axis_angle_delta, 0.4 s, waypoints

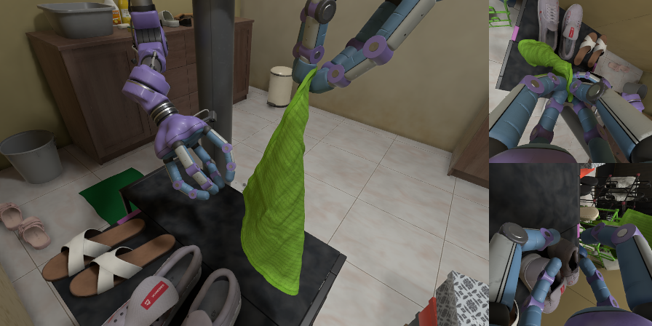R 612 -100 182, 63 48 -61, 78 -34 53, 49, tips 0 -35 179, 34 0 179, 0 34 179, -35 0 179. L 775 -8 484, 0 -49 -87, 31 -83 46, 0, tips 0 6 180, 15 -5 179, 4 -13 181, -10 -3 181. Camera 1047 -163 572, -77 23 -60, 25 97 5

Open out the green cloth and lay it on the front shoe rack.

right position: 0.3 0.4 3.5; rotation: 0.46 -0.86 -0.23 17.6; gripper: 5.0; index: 0.0 0.0 0.0; middle: 0.0 0.0 0.0; ring: 0.0 0.0 0.0
left position: 0.0 0.0 0.0; rotation: 0.40 -0.06 0.91 0.1; thumb: 0.0 -2.8 -1.9; index: -3.7 0.5 -2.7; middle: -0.4 4.1 -3.1; ring: 4.1 0.3 -3.3
